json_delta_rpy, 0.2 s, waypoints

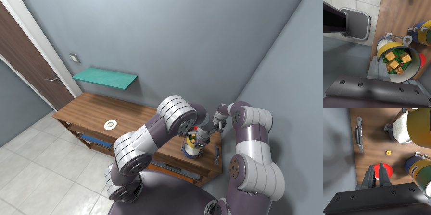R 545 -190 180, 0 1 -100, -24 97 0, 16. L 368 -86 223, 0 1 -100, 100 3 0, 4. Base. Camera 21 24 862, 66 22 -72, 31 -95 0

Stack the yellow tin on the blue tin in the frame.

{"right": {"position": {"x": -0.6, "y": 0.3, "z": 0.4}, "rotation": {"roll": -0.1, "pitch": 0.0, "yaw": 0.0}}, "left": {"position": {"x": -0.6, "y": 0.7, "z": -13.9}, "rotation": {"roll": -0.1, "pitch": -0.5, "yaw": 0.1}, "grip": 0.00}, "base": {"forward": -0.1, "left": 0.1, "turn_left": 0.0}}
